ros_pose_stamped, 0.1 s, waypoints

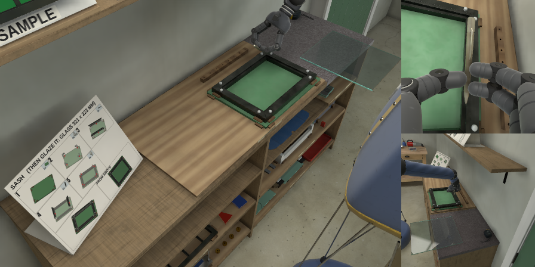R 730 -523 141, 27 62 -73, 96 -18 20, 2, tips 0 -13 159, 15 11 160, -15 11 161. Base. Camera 164 824 1124, 37 -58 -73, -84 -54 0
pose: {position: {x: 0.7296, y: -0.5232, z: 0.1414}, orientation: {x: -0.694, y: -0.620, z: -0.333, w: 0.151}}
gripper: {position: 0.0018}
thumb: {thumb_x: 0.0000, thumb_y: -0.0133, thumb_z: 0.1585}
index: {index_x: 0.0152, index_y: 0.0110, index_z: 0.1604}
middle: {middle_x: -0.0152, middle_y: 0.0110, middle_z: 0.1605}
base: {forward: 0.0000, left: 0.0000, turn_left: 0.000}

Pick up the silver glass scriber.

pose: {position: {x: 0.7596, y: -0.5215, z: 0.1431}, orientation: {x: -0.722, y: -0.517, z: -0.400, w: 0.229}}
gripper: {position: 0.0004}
thumb: {thumb_x: 0.0000, thumb_y: -0.0054, thumb_z: 0.1536}
index: {index_x: 0.0152, index_y: 0.0047, index_z: 0.1571}
middle: {middle_x: -0.0152, middle_y: 0.0051, middle_z: 0.1582}
base: {forward: -0.0001, left: 0.0003, turn_left: 0.000}
